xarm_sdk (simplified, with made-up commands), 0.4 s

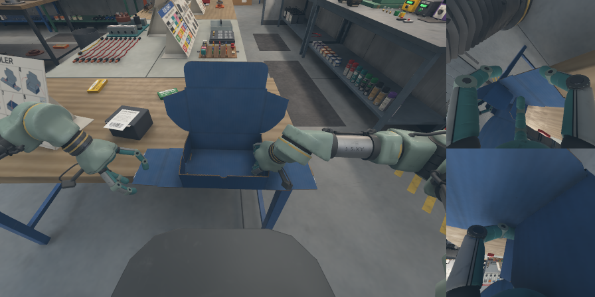R 505 -120 7, 50 16 -85, 1 98 20, 0, tips 0 -11 130, 3 4 132, -7 4 132. L 411 262 44, -2 -50 -86, 20 84 -50, 72, tips 0 44 147, 38 -22 147, -38 -22 146. Base. Head 0 46. Camera 103 1 491, 69 0 -72, 0 -100 0
right.set_servo_cartesian([504.8, -120.2, 6.7, 167.1, 29.0, 172.8])
right.set_gripper_position(0)
right.move_thumb(0.0, -10.6, 130.1)
right.move_index(3.3, 4.4, 132.0)
right.move_middle(-6.5, 4.5, 132.4)
left.set_servo_cartesian([411.0, 261.8, 44.3, -150.1, 5.1, 169.5])
left.set_gripper_position(432)
left.move_thumb(0.0, 44.2, 146.9)
left.move_index(38.0, -22.1, 146.8)
left.move_middle(-38.4, -21.8, 146.2)
base.move(0.0, 0.0, 0.0)
head.move(0.1, 46.0)

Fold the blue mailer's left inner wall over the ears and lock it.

right.set_servo_cartesian([505.1, -119.4, -5.2, 167.2, 30.3, 172.3])
right.set_gripper_position(30)
right.move_thumb(0.0, 1.8, 122.2)
right.move_index(-13.0, -7.7, 114.0)
right.move_middle(11.8, -6.7, 114.5)
left.set_servo_cartesian([411.0, 264.8, 17.1, -150.2, 5.2, 169.4])
left.set_gripper_position(433)
left.move_thumb(0.0, 44.2, 147.0)
left.move_middle(-38.7, -21.8, 146.2)
base.move(0.0, 0.1, 0.0)
